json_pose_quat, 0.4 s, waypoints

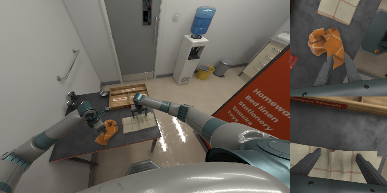R 572 -60 814, 0 0 -100, 0 -100 0, 104. L 447 220 947, 0 0 -100, -87 -50 0, 31. Base. Head -12 50. Camera 131 -15 1635, 62 -13 -77, -21 -98 0
{"right": {"position": [0.572, -0.060, 0.814], "rotation": [0.001, 1.000, -0.001, -0.001], "gripper": 0.104}, "left": {"position": [0.447, 0.220, 0.947], "rotation": [0.002, 0.865, -0.502, -0.001], "gripper": 0.031}, "base": [0.000, 0.000, 0.000], "head": [-0.209, 0.877]}

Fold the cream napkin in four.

{"right": {"position": [0.571, -0.063, 0.814], "rotation": [0.001, 1.000, -0.002, 0.000], "gripper": 0.119}, "left": {"position": [0.447, 0.221, 0.947]}, "base": [0.000, 0.000, -0.001]}
